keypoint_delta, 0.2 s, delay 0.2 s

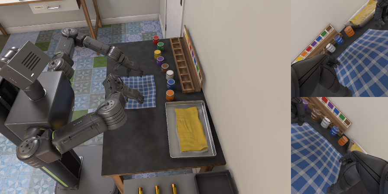R -115 948 721, 2 100 -1, 100 -2 3, 71, tips 13 -2 105, 18 81 106, 3 81 105, -11 82 102, -23 80 90. L -120 948 913, 2 100 0, -100 2 -2, 70, tips 13 2 105, 18 -81 105, 3 -81 105, -11 -82 102, -23 -81 89. Base. Camera 998, -4 79 62, 100 5 0

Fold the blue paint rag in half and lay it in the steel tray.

R492534509504499500495499500t500500499i500500500m500500500r500500501l500501500 L491534510504500500495500500t500500500i500500500m500501500r500500500l500499500 B500500500
